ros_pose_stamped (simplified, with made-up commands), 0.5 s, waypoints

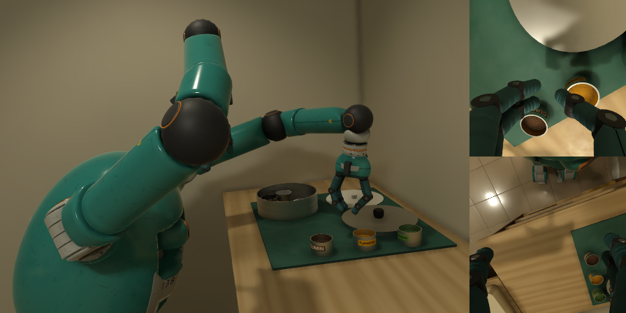R 299 -54 312, 0 0 -100, 0 100 0, 126, tips 0 -75 146, 12 74 147, -12 74 147. L 568 197 100, -13 6 -99, 88 -45 -14, 16, tips 0 17 146, 12 -16 146, -12 -16 146. Base. Camera 531 -819 476, -24 95 -21, 97 22 -10
right_pose: {position: {x: 0.2991, y: -0.0541, z: 0.3119}, orientation: {x: 0.000, y: 1.000, z: 0.000, w: 0.000}}
right_gripper: {position: 0.1261}
right_thumb: {thumb_x: 0.0000, thumb_y: -0.0749, thumb_z: 0.1456}
right_index: {index_x: 0.0115, index_y: 0.0736, index_z: 0.1467}
right_middle: {middle_x: -0.0115, middle_y: 0.0736, middle_z: 0.1467}
left_pose: {position: {x: 0.5684, y: 0.1969, z: 0.1002}, orientation: {x: -0.851, y: -0.521, z: 0.040, w: 0.058}}
left_gripper: {position: 0.0163}
left_thumb: {thumb_x: 0.0000, thumb_y: 0.0172, thumb_z: 0.1456}
left_index: {index_x: 0.0115, index_y: -0.0160, index_z: 0.1463}
left_middle: {middle_x: -0.0115, middle_y: -0.0164, middle_z: 0.1463}
base: {forward: 0.0000, left: 0.0000, turn_left: 0.000}

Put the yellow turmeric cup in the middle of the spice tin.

right_pose: {position: {x: 0.2991, y: -0.0542, z: 0.3118}, orientation: {x: 0.000, y: 1.000, z: 0.000, w: 0.000}}
left_pose: {position: {x: 0.6236, y: 0.1407, z: 0.0999}, orientation: {x: -0.862, y: -0.502, z: 0.035, w: 0.055}}
left_gripper: {position: 0.0160}
left_thumb: {thumb_x: 0.0000, thumb_y: 0.0166, thumb_z: 0.1448}
left_index: {index_x: 0.0115, index_y: -0.0162, index_z: 0.1463}
left_middle: {middle_x: -0.0115, middle_y: -0.0163, middle_z: 0.1464}
base: {forward: 0.0000, left: -0.0001, turn_left: 0.000}
